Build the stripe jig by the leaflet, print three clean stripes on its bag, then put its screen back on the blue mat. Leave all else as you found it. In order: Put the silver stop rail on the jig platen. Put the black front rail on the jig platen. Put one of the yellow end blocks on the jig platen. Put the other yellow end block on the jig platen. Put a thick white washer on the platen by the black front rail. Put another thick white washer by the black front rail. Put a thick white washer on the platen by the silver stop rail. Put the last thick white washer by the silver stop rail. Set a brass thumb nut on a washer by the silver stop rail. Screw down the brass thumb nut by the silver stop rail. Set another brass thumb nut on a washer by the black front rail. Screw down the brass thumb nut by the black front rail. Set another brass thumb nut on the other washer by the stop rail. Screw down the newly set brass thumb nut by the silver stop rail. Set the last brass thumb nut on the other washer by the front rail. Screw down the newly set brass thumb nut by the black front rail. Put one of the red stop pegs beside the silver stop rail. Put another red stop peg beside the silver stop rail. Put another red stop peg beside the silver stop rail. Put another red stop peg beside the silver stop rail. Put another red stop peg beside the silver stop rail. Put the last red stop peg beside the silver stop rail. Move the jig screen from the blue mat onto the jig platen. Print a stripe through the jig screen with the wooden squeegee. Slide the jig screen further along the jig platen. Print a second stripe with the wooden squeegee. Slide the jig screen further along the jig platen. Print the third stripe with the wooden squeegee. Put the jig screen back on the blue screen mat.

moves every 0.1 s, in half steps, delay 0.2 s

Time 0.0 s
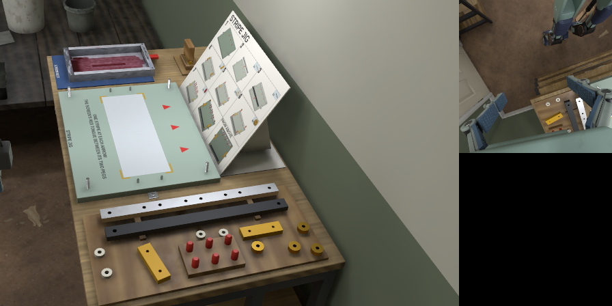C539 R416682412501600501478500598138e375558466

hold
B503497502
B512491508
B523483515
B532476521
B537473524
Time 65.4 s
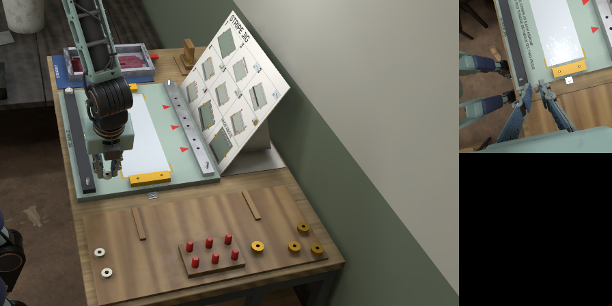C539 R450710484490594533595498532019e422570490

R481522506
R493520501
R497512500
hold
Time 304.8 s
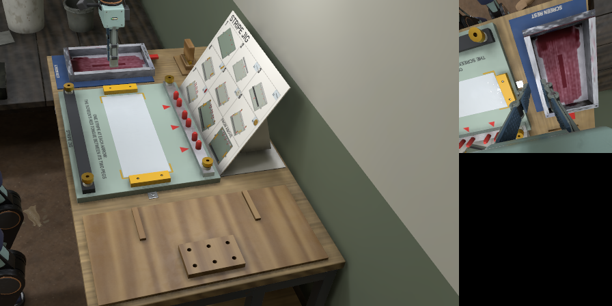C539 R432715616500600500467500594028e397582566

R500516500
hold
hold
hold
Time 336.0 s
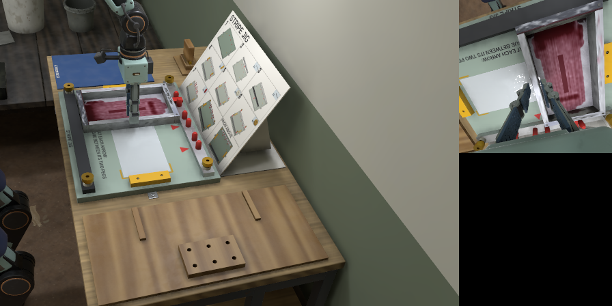C539 R456719552500600500468500595028e406580534

R500512500
R500512500
R500510500
R500510500
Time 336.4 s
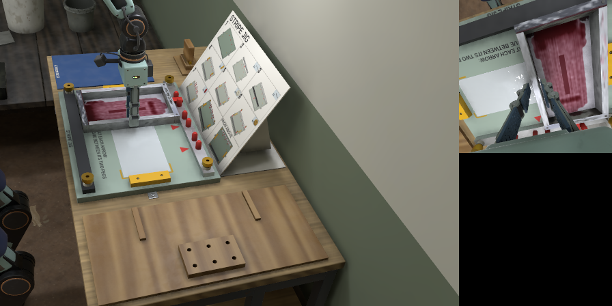C539 R457721552500600500468500595028e408581535

R500510500
R500508500
hold
hold
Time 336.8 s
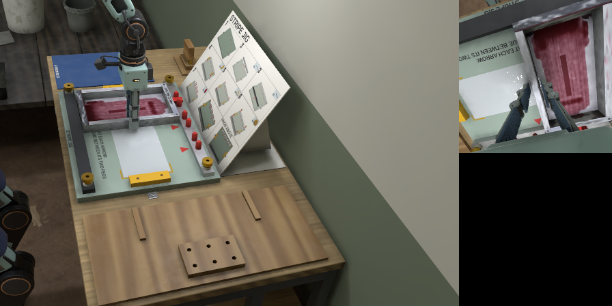C539 R457724552500600500468500595028e409582535

R500500500500500500472
hold
hold
hold
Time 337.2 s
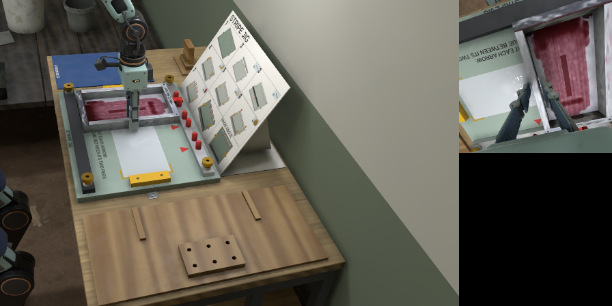C539 R457724552500600500468500595024e409582535

hold
hold
hold
hold
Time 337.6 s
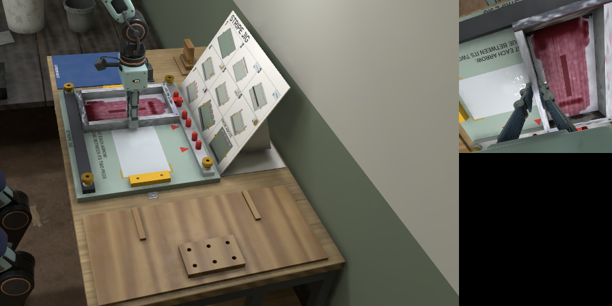C539 R457724552500600500468500595015e409582535

R500490500
R500476500
R500456500
R502446496
R507452481501502501500
R512466462501502504500
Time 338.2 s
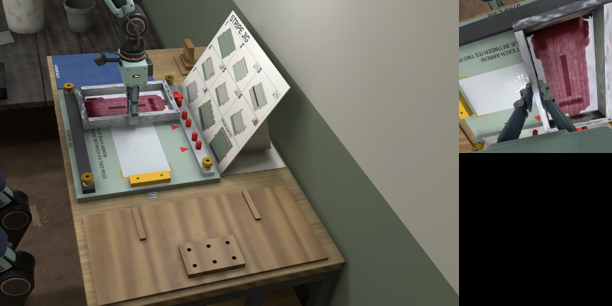C539 R457719552500600499468501595015e406580535

R517478441500500506500
R522484426498500507500
R524486425498500507500
R521492433
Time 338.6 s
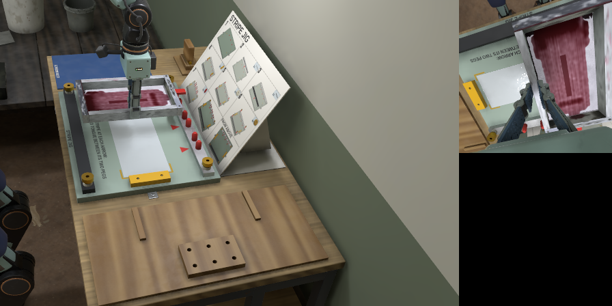C539 R459711545498600499468500595015e404576529

R517504447500500503500
R510514467
R505518485499500501500
R500516494
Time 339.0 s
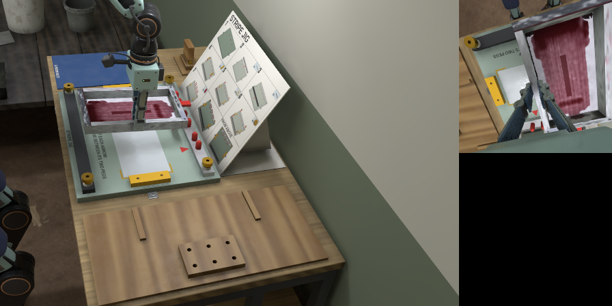C539 R463710530494600498468500595015e407578523

R500510500
hold
hold
R499498501503500500500
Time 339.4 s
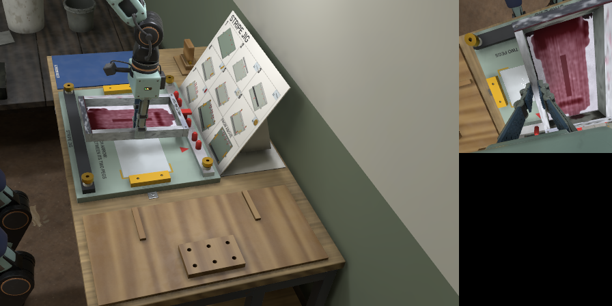C539 R464714528494600497468501595015e409580523

hold
hold
hold
hold
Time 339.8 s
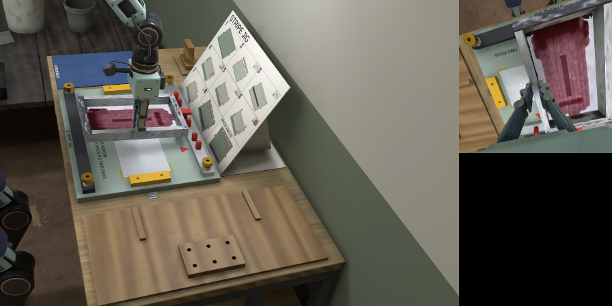C539 R464714528494600498468500595015e409580523

R501502501504500502500
R503506503
R501508501
R499508501
R499508501
R500508500
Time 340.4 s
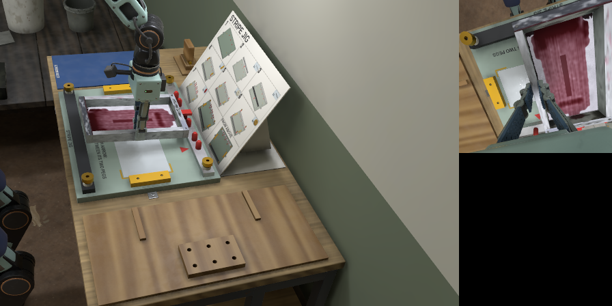C539 R464715528493600499468499595015e410581522

R500508500
R500506500
R500508500
R500508500
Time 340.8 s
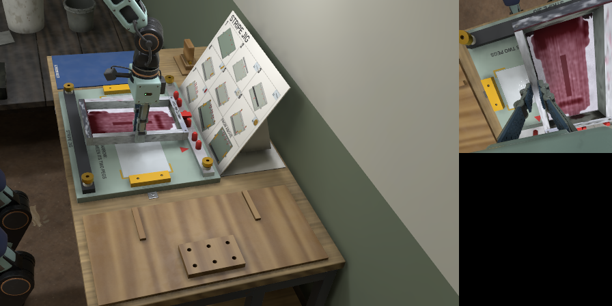C539 R464717529493600499468499595015e411582523

R500508500
R500508500
R503506500
R504504502
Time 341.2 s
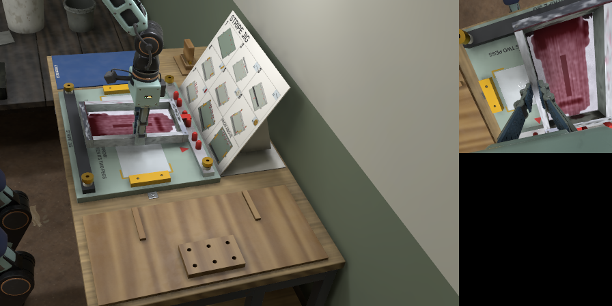C539 R464719529493600499468499595015e413583523

R504502502501500499500
R504504502503500497500
R500506500504500496500
R499508501503500495500
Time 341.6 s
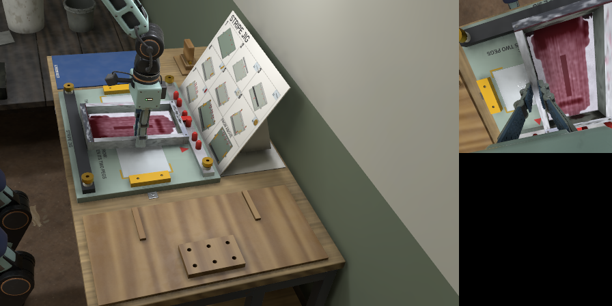C539 R465721529494600499468499595015e414584523

R499508501503500495500
R499506501
R499504499503500497500
R499504501503500497500
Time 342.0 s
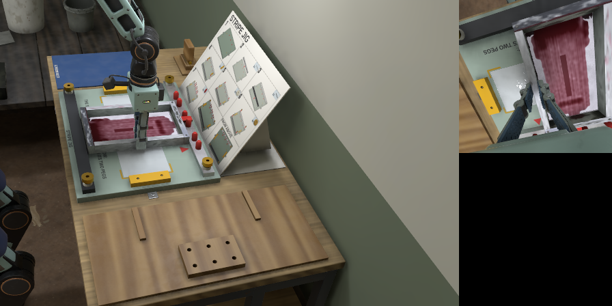C539 R465723529498600500468499595015e413584522

hold
R503500500
hold
hold
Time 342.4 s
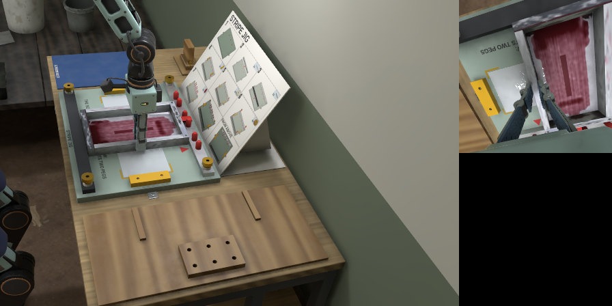C539 R465724529500600501468499595015e413583522

hold
R500500500499500499513
hold
hold
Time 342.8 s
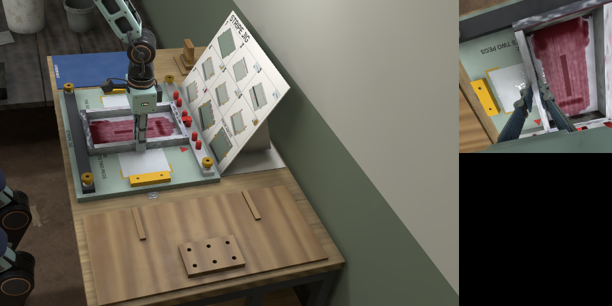C539 R465724529500600501468499595015e414584521

hold
R500494500
R500482500
R500464503
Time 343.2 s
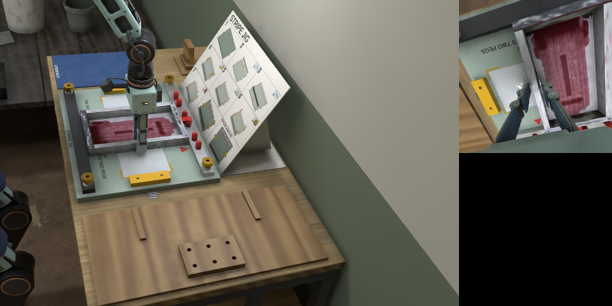C539 R465724529500600501468499595028e413583522

R501446507
R503444521501500499500
R508456539502500496500
R512472564502500493540
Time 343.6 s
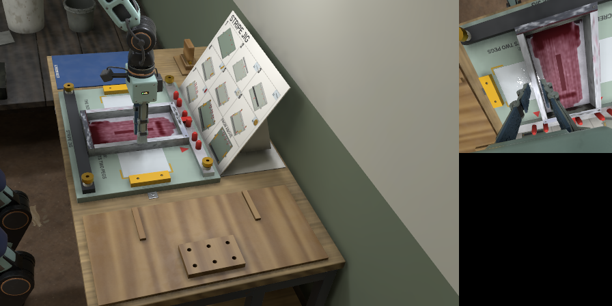C539 R465715530500600501468499595028e409580522

R516482590505500490540
R520488609503500489540
R522490615505500488536
R522490617505500488500
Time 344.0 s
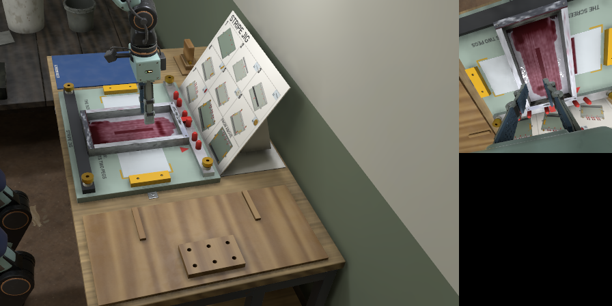C539 R468709546506600503468499595047e404577526

R522490620505500488500
R522490620505500485500
R522490615505500485500
R522488617506500486500
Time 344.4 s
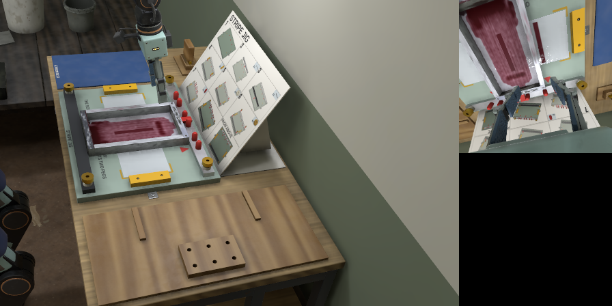C539 R473707572515599506468499595076e403579538

R522488620505500488500
R521490616504500486500
R520488619505500485500
R522488615506500486500
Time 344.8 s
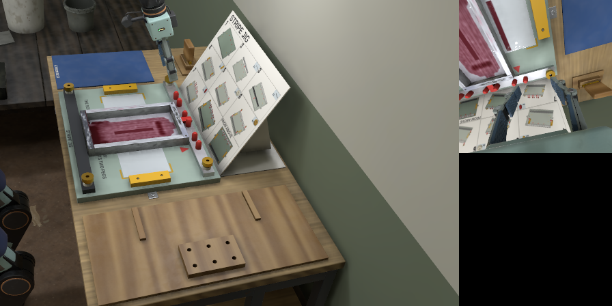C539 R477704597525596509468500595076e402583551

R523488619506500486500
R522490615504500486500
R521490616505500485500
R518492604505500488500
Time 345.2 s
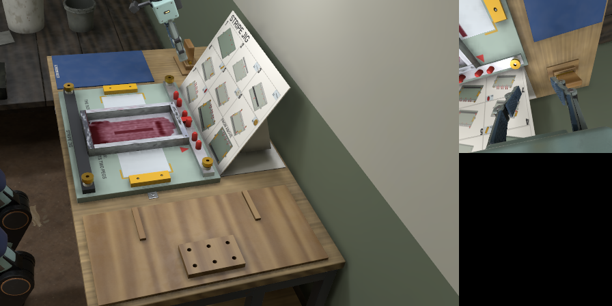C539 R482702623534593512468499595076e400591565

R515494586503500489500
R513504566505500490500
R509520543
R506528522502498496500
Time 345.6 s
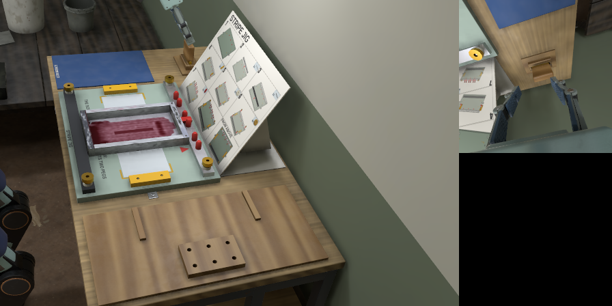C539 R485700644542590514468500595076e398602577

R502524509
R500516503
hold
hold
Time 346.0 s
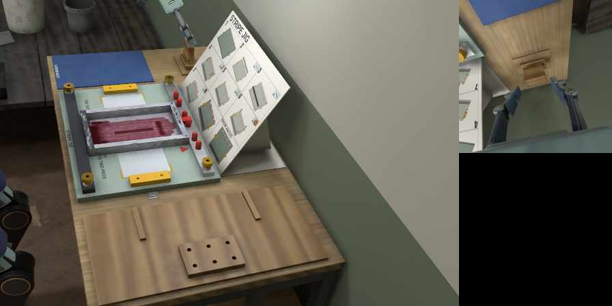C539 R486705649544589515468500595076e399608581

hold
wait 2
R500506500
R501514501501500501500
R501526501
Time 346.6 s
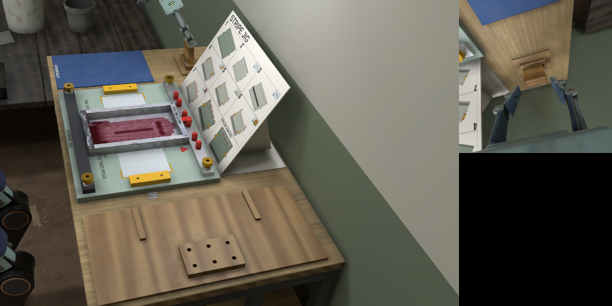C539 R486706649544588515468500595076e399609582

R500536500
R500542500
R500544500
R500542500
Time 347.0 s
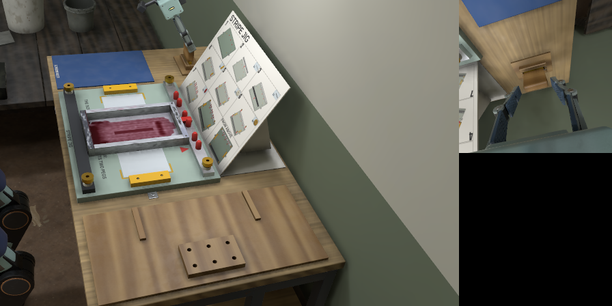C539 R487711649543589516468499595076e400611582

R499532501
R500522500
R500514500
R500508500
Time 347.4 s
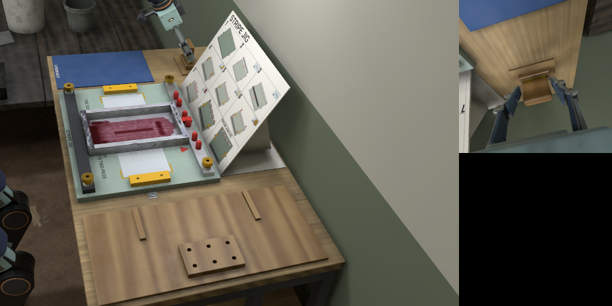C539 R487720649544589516468499595076e401616584

hold
hold
R500500500500500500460
R500500500500500500460
R500500500500500500460
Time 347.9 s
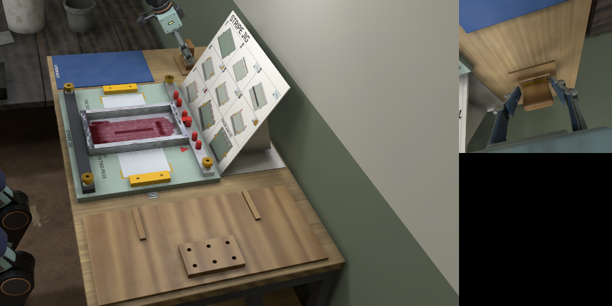C539 R487722649544589516468499595076e401618585

R500500500500500500460
R500500500500500500460
R500500500500500500490
R500500500500500500490
